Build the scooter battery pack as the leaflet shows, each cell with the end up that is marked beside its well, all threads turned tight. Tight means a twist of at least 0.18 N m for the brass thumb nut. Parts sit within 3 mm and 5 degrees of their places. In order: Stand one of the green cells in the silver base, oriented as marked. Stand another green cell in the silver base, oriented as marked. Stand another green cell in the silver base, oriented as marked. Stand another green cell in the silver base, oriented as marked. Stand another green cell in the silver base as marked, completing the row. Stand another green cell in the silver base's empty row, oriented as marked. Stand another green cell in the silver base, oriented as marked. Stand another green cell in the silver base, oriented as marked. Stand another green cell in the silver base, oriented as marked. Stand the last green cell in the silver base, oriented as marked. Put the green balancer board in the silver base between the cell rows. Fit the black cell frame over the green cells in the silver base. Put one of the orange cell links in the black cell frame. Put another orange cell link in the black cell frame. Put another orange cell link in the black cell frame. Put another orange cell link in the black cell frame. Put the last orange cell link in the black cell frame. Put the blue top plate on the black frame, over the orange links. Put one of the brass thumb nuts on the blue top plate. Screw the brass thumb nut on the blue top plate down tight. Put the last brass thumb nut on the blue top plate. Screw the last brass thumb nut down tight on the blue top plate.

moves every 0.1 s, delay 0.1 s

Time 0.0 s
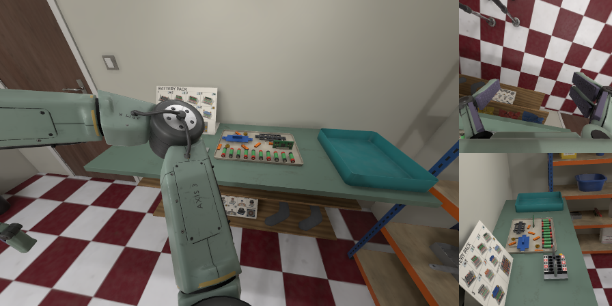C536 R396574280500600500401500488120e473537320

hold
R500497500
R500490500e500491500
R500482500e500482500
R500476499e500476500
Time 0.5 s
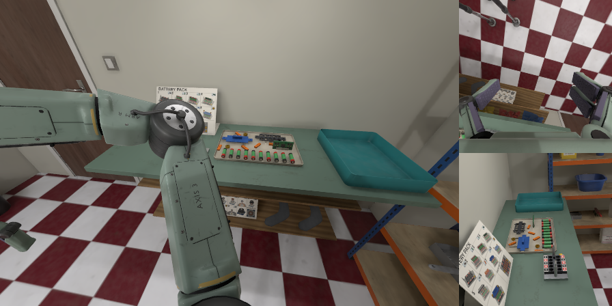C536 R396573280500600500401500488120e473538319

R500478500e500477500
R500482500e500479501
R500490500
hold
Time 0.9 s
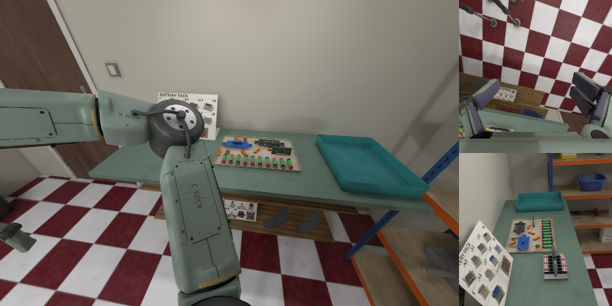C536 R396574280500600500401500488120e473538320

hold
hold
R500499500
hold
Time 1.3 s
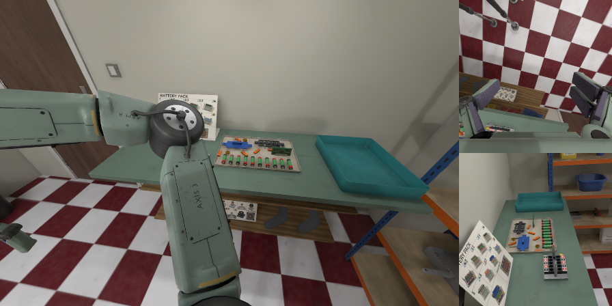C536 R396574280500600500401500488120e473537320

B503499499
B511496495
B522492490
B533488486
B542484482
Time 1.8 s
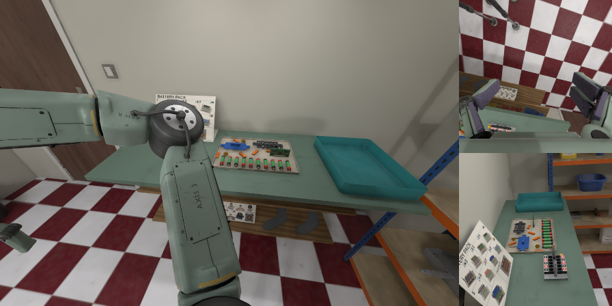C536 R396574280500600500401500488120e473537320

B549481479
B556479476
B560478474
B565476472
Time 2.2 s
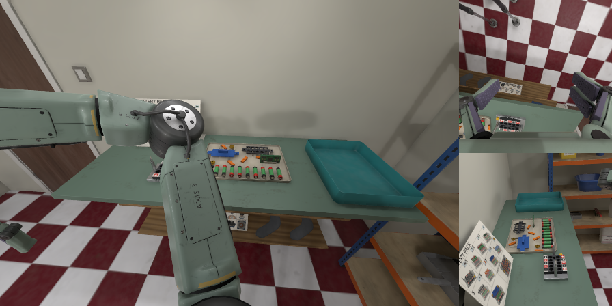C536 R396574280500600500401500488120e473537320

B565475472
B565475472
B560476474
B556478475
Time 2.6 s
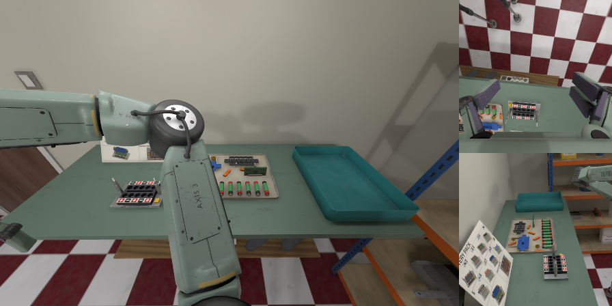C536 R396574280500600500401500488120e473537319

B551481478
B544484481
B536487484
B526490488
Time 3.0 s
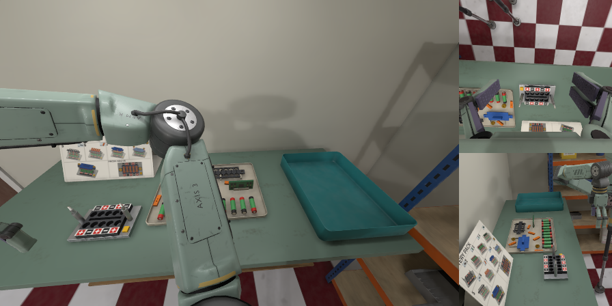C536 R396574280500600500401500488120e473537319

B516494493
hold
hold
hold
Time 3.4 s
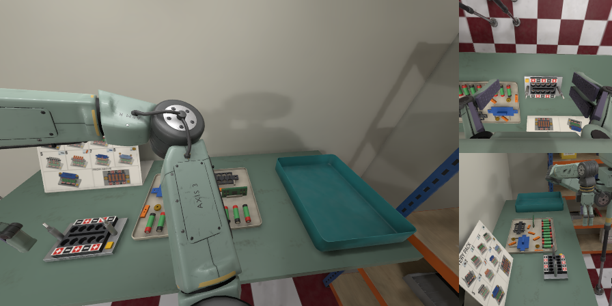C536 R396574280500600500401500488120e473537319

hold
hold
R507506507502500500460
R514513516504500501460
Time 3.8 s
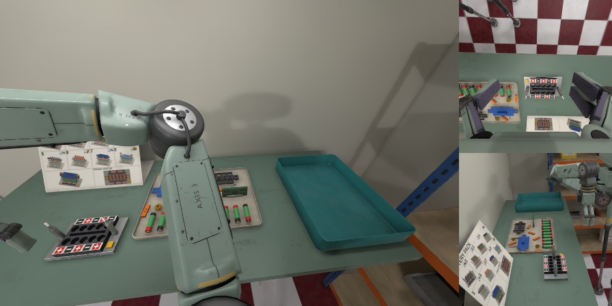C536 R396574280500600500401500488120e473537320

R523521526507500501460
R528526532508500501460
R530529534509501501460
R530529535510501501460
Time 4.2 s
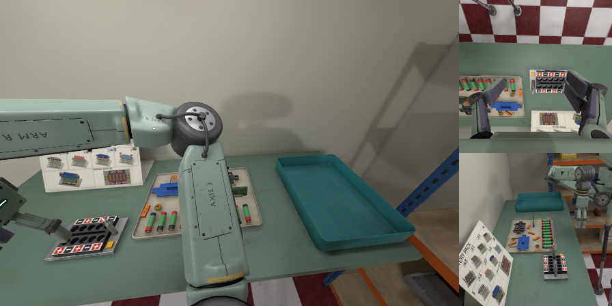C536 R404582289499600509401500488101e484540324

R531529535510500500460
R531528534509500500460
R532529535509500501460
R531528535510501501463
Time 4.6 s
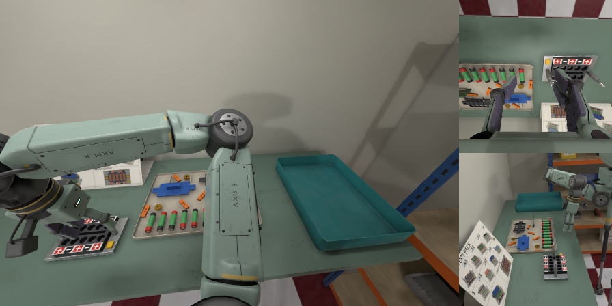C536 R417594304497597522401500488064e501545328

R532529535510501501500
R531529535510500501500
R530529534509500501500
R528529530508500501500
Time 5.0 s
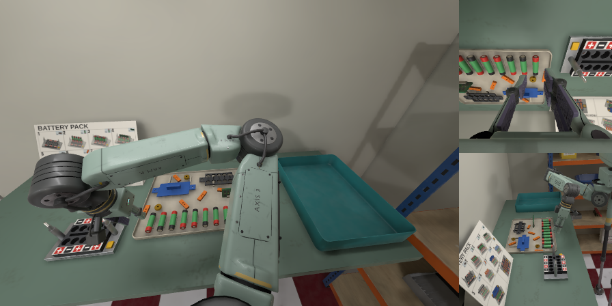C536 R430607319496593536401500489028e518551328

R518526519506500500500
R508522508
R501513501
hold
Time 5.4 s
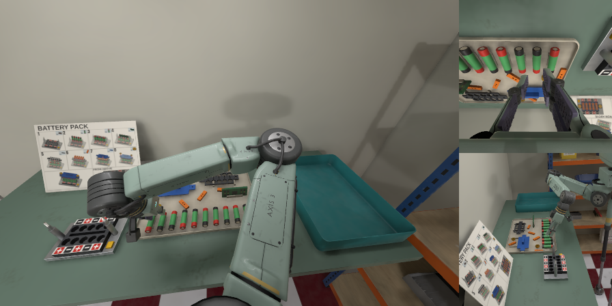C536 R438618327495590543401500489027e528556326

hold
hold
hold
R499510500
R498520499
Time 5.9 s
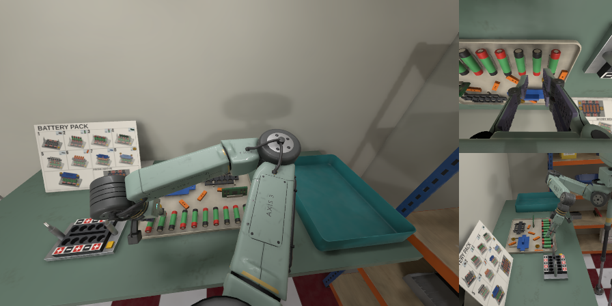C536 R438619327495590543401500489027e528556327

R498527499
R499526500
R500521500
R500514499
